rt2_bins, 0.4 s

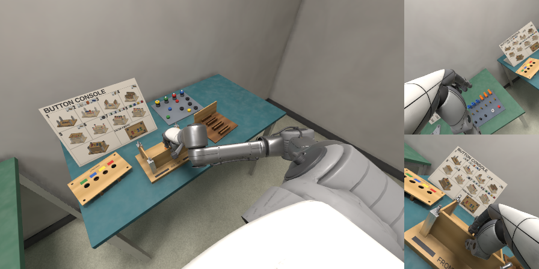R 569 -230 915, 17 4 -98, 98 12 18, 1, tips 18 44 132, 23 62 135, 5 60 133, -11 43 71. L 367 531 1379, 0 0 -100, -100 0 0, 104, tips 9 10 133, 25 -112 135, 7 -113 135, -11 -113 131. Base. Head -38 47. Camera 116 -47 1513, 53 -42 -73, -62 -79 0

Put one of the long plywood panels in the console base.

0 128 128 120 128 128 128 255 127 120 131 128 132 129 128 131 129 128 128 128 128 128 128 128 128 128 0 128 128 128 128 128 128 128 128 128 128 128 128 128 128 128 128 128
